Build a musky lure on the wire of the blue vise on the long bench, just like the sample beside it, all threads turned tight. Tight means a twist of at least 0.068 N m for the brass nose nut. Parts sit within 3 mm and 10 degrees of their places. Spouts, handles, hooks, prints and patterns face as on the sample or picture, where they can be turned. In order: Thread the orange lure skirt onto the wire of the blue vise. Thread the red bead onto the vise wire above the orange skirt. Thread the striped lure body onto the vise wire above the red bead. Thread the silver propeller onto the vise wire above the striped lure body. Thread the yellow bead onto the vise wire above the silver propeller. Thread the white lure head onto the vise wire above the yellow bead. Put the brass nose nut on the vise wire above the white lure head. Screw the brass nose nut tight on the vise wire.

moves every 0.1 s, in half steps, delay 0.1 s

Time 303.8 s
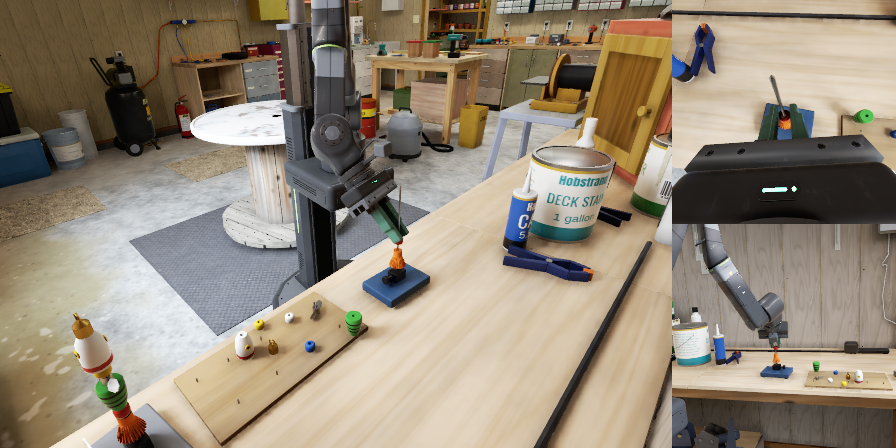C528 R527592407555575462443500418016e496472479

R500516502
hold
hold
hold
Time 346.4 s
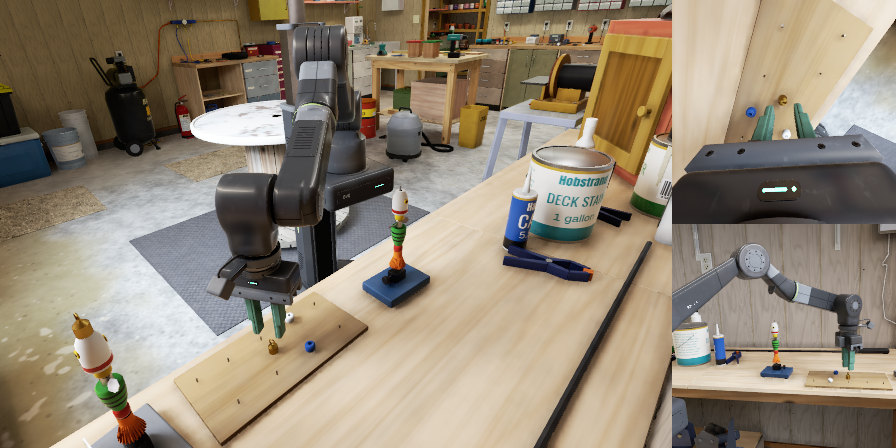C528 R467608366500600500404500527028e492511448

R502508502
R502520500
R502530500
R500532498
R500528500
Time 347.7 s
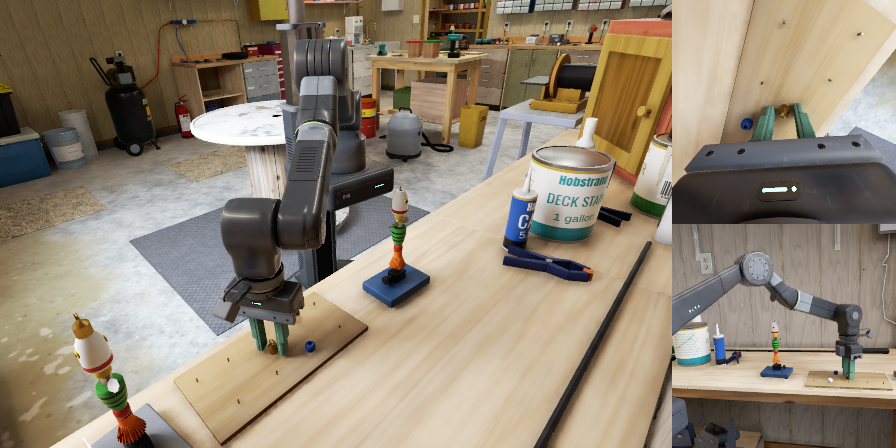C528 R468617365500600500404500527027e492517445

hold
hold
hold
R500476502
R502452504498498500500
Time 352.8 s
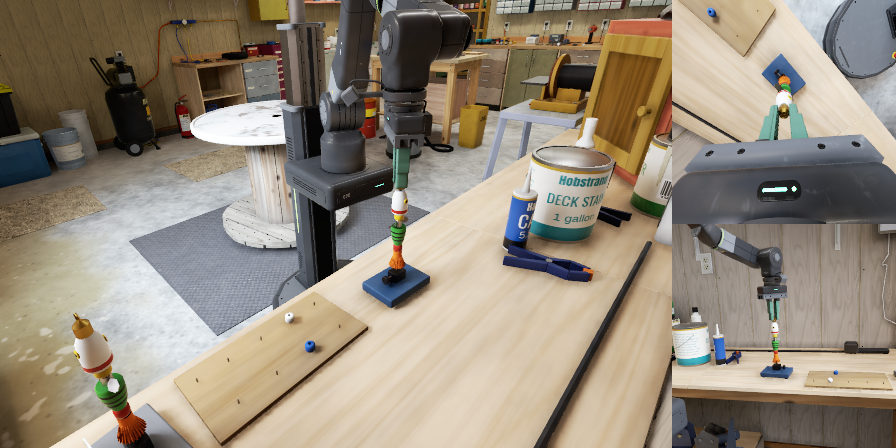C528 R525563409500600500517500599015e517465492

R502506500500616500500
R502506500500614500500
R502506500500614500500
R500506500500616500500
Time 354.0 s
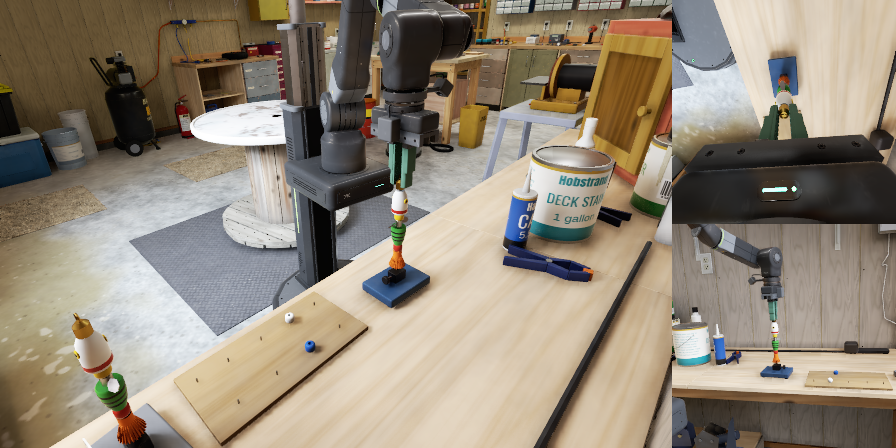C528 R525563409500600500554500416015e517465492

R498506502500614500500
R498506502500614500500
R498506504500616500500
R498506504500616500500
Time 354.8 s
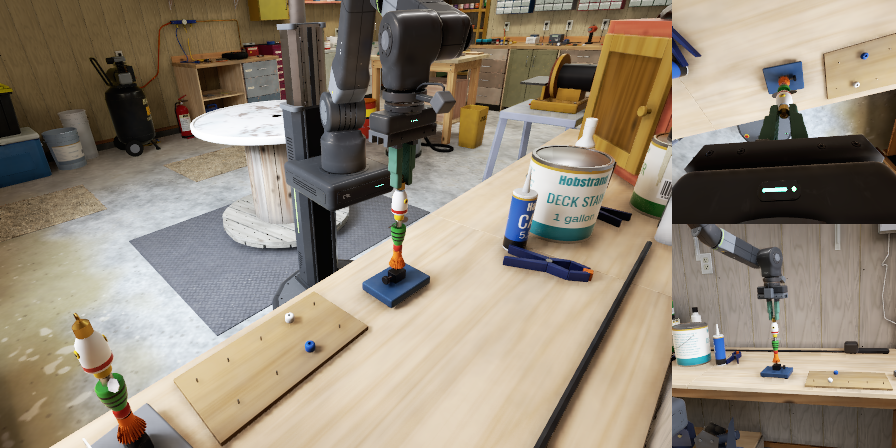C528 R525563408500600500413500451015e517465492

hold
hold
hold
R500498504500500500500
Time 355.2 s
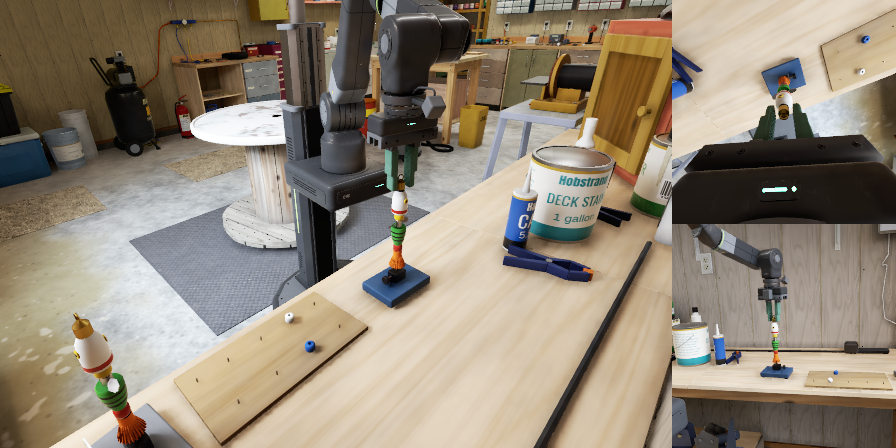C528 R525564409500600500410500457025e517465492

hold
hold
hold
R500498502500454500500
R500498502500406500500
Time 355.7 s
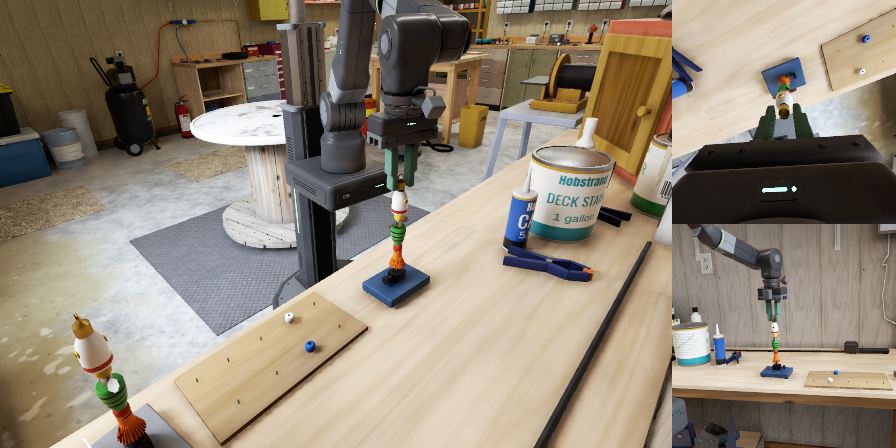C528 R525564409500600500416500446025e517465492

R500498502500388500500
R500498502500386500500
R500498502500386500500
R500498502500386500500
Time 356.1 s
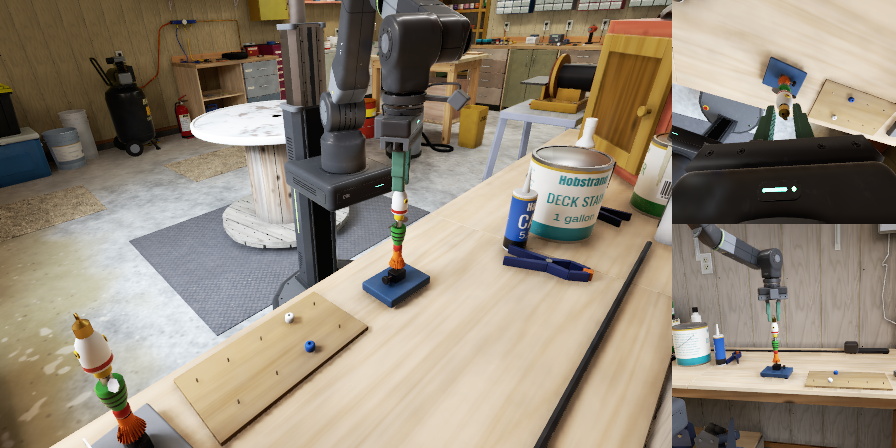C528 R525564409500600500473500404025e517465492

R500498502500386500500
R500498502500386500500
R500498502500386500500
R500498502500386500500
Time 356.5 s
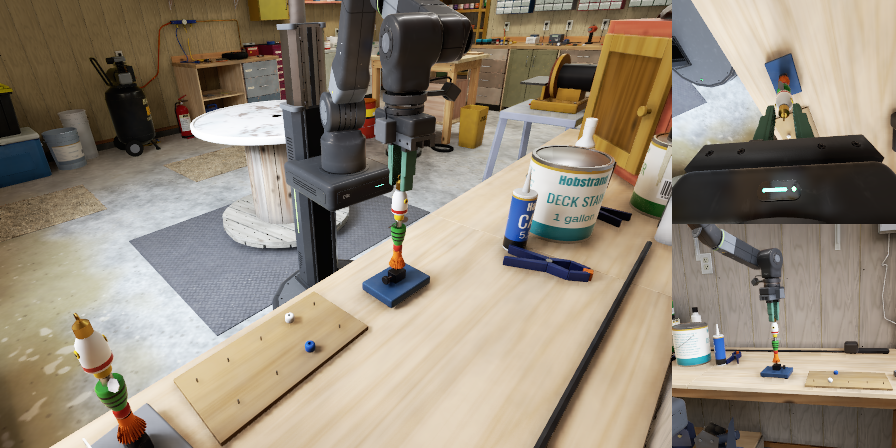C528 R525564409500600500561500421025e517465492

R500498502500386498500
R500498502500386498500
R500498502500386500500
R500498502498386500500
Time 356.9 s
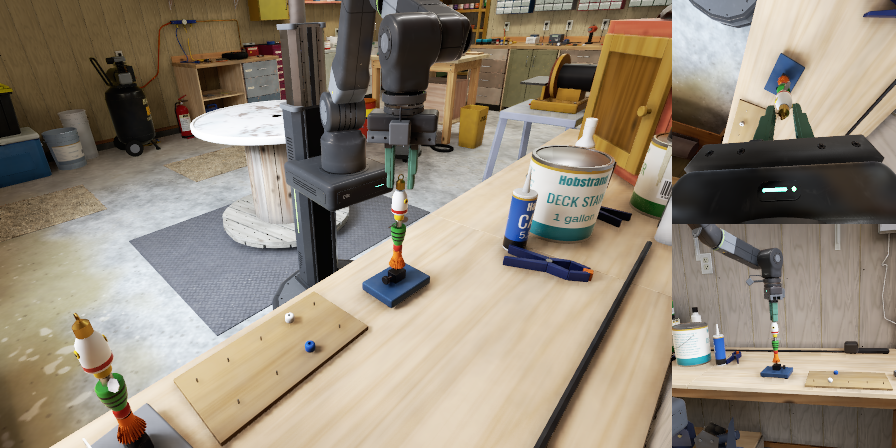C528 R525564408500600500600500493025e517465492

R500498502500386500500
R500498502500386500500
R500500502500386500500
R500498504500386500500
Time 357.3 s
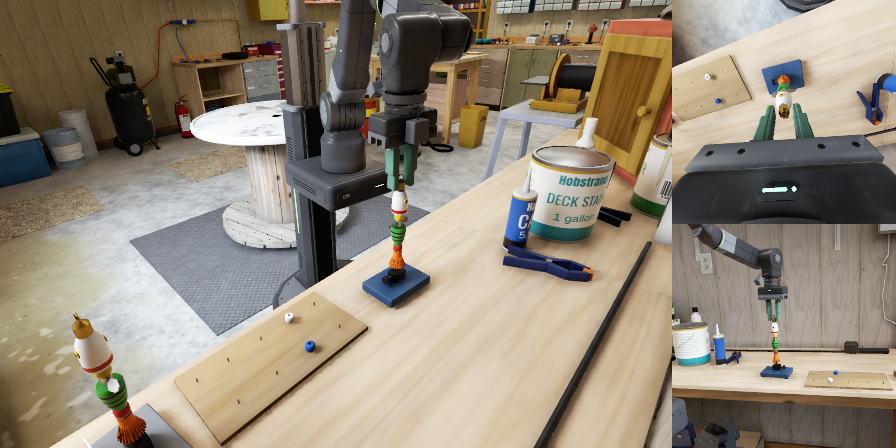C528 R525564408500600500572500569025e517465491

R500498502500386500500
R500498502498384500500
R500500502498384500500
R500498502500386500500
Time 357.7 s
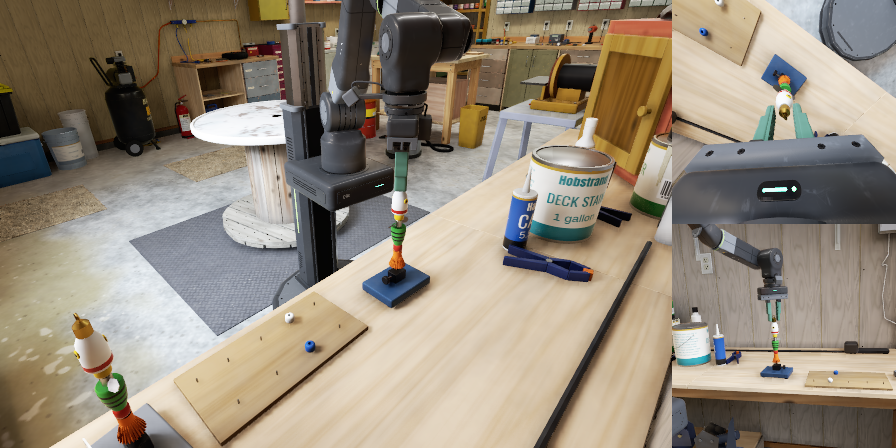C528 R525564408500600500496500600025e517465492

R500498502500386500500
R500498502500386500500
R500498502500386500500
R500498502500386500500
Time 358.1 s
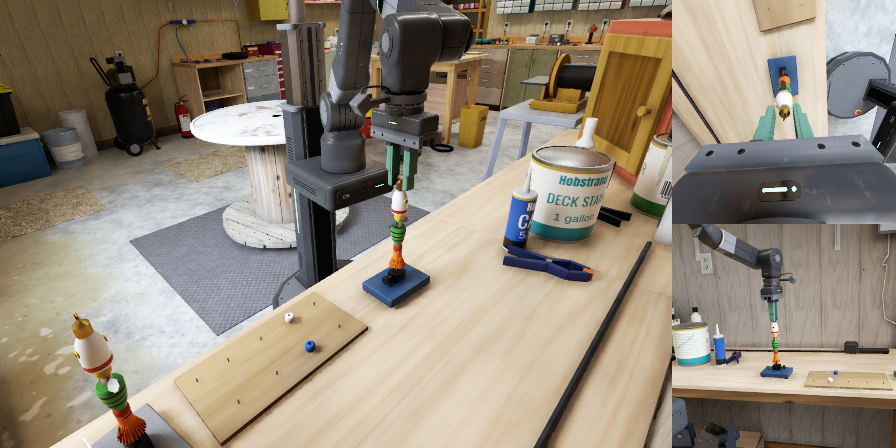C528 R525564408500600500431500572025e517465491

R500498502500386500500
R500498502500392500500
R500498502500418498500
R500498502500450498500
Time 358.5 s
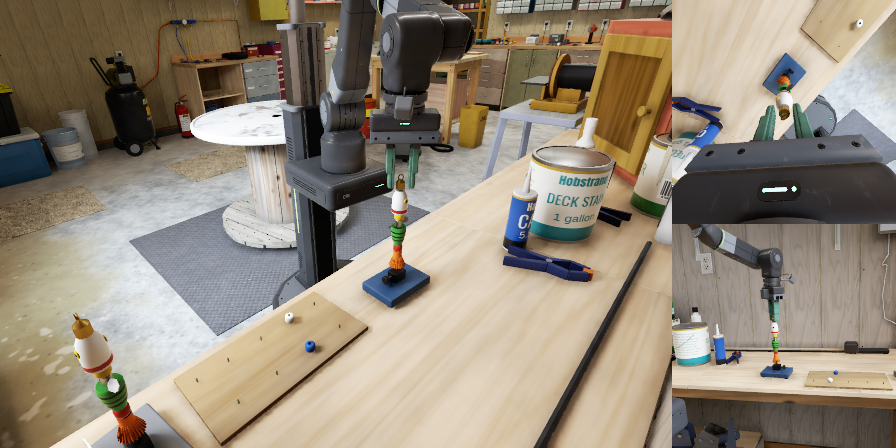C528 R525564408500600501400500496025e517465491

R500498502498478500500
hold
hold
R498498504500500500483
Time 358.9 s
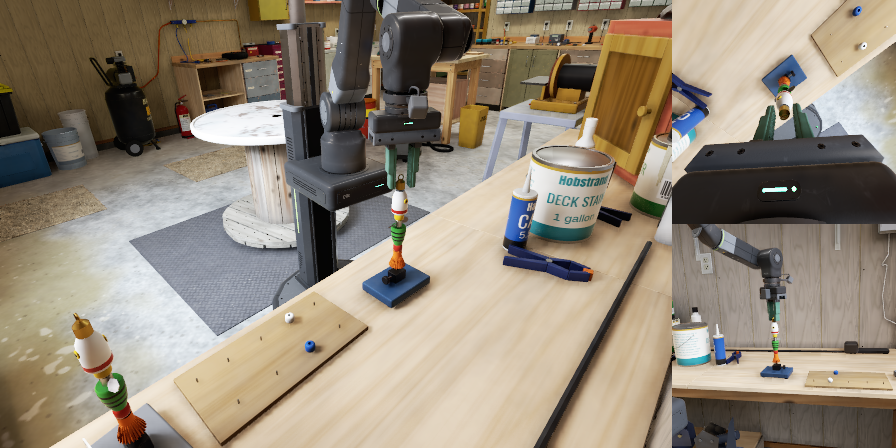C528 R525564408500600500401500486025e517465492

hold
R500498502
hold
hold
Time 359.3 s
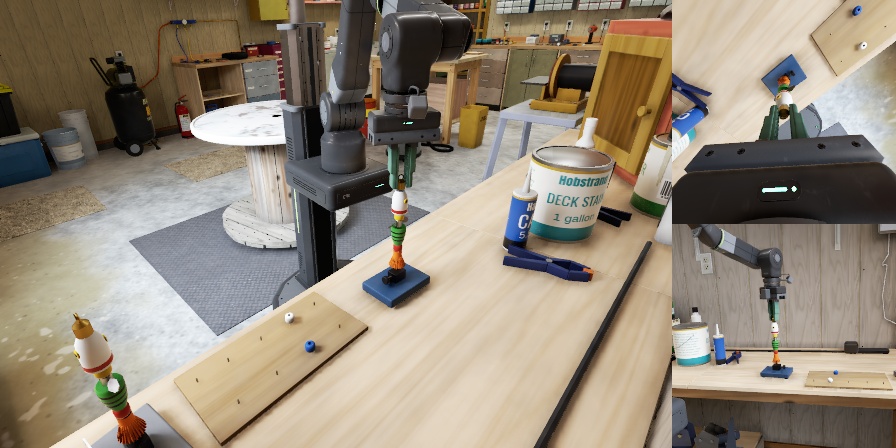C528 R525564408500600500401500486015e517465492

hold
R500500502500546500500
R500500502500594500500
R500500502500614500500
R500500502500614500500
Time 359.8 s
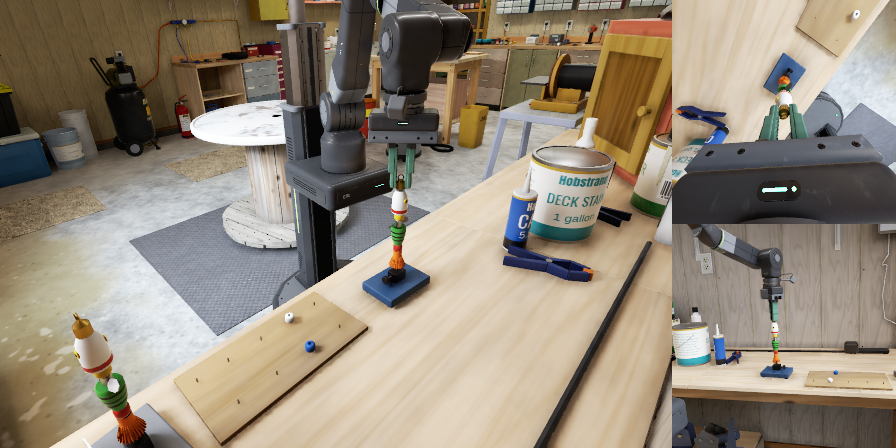C528 R525564408500600500404500529015e517465492

R500500502500614500500
R500500502500614500500
R502500502500614500500
R502500500500614500500
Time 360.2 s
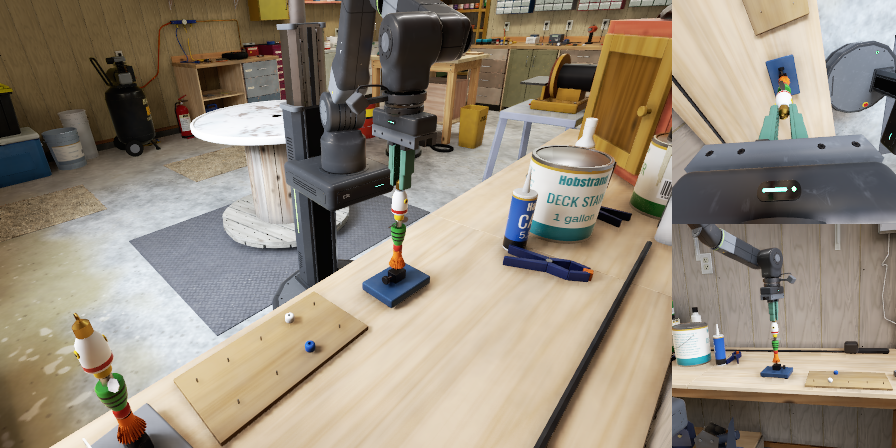C528 R525564409500600500467500594015e517465492

R502500500500614500500
R500500502500614500500
R500500502498614500500
R500500500500614500500
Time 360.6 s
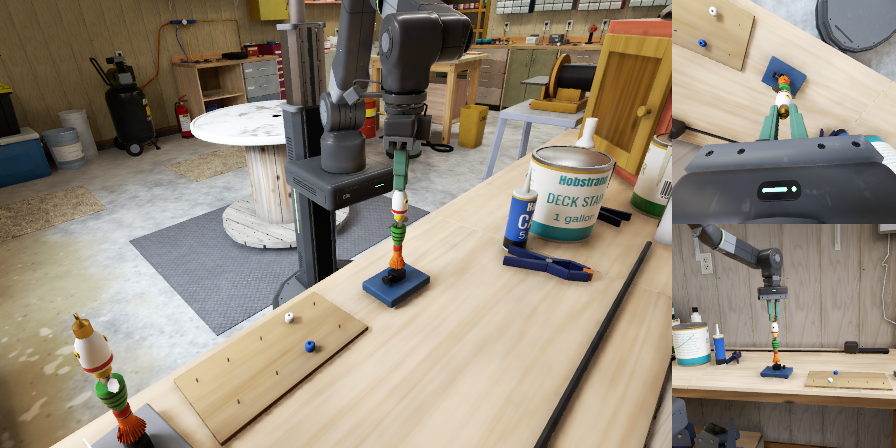C528 R525564409500600500538500593015e517465491

R502500500500614500500
R500500500500614500500
R500500500500614500500
R500500500500614500500
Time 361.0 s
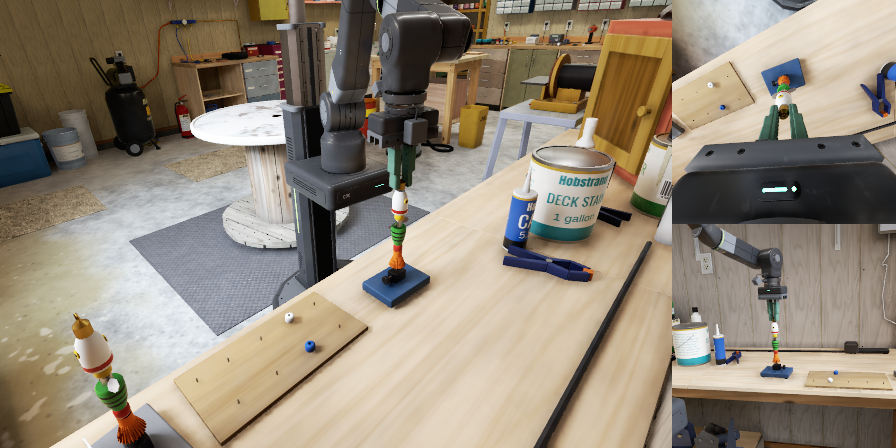C528 R525564409500600500597500524015e517465491

R500500500500614500500
R500500500498614500500
R500500500498614500500
R500500500500614500500
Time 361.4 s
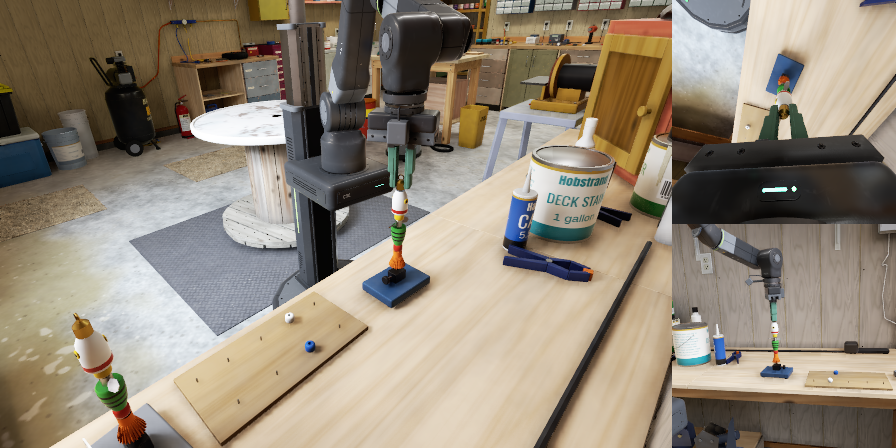C528 R525564409500600500583500444015e517465492

R500500500500614500500
R500500500500614500500
R500500500500614500500
R500500500500616500500
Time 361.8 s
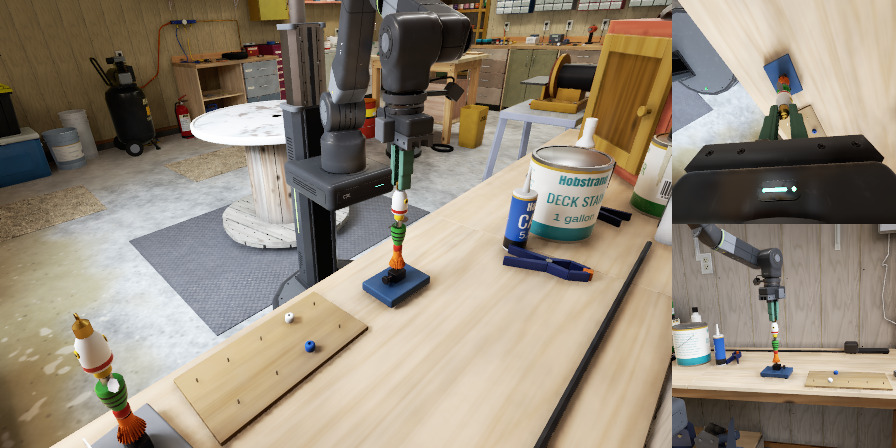C528 R525564409500600500514500401015e517465491

R498500500500614500500
R498500500500614500500
R500500500500614500500
R500500500500610500500
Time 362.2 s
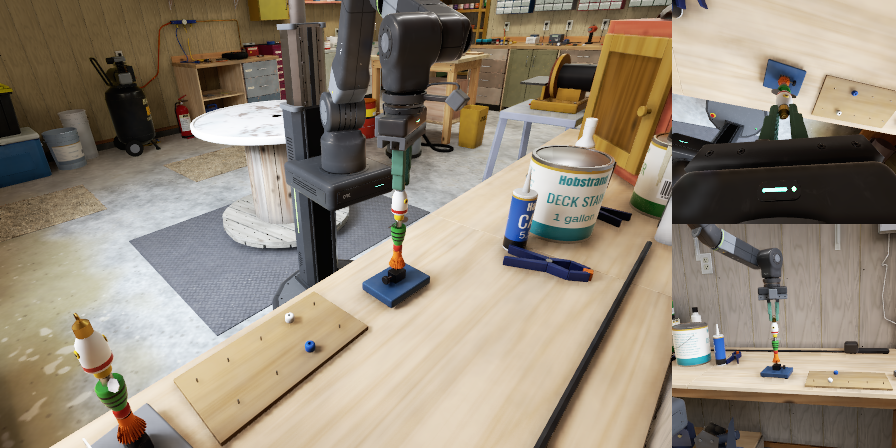C528 R525564408500600500436500424015e517465492

R500500502500582500500
R500500502500550500511
R500500502500522500500
hold
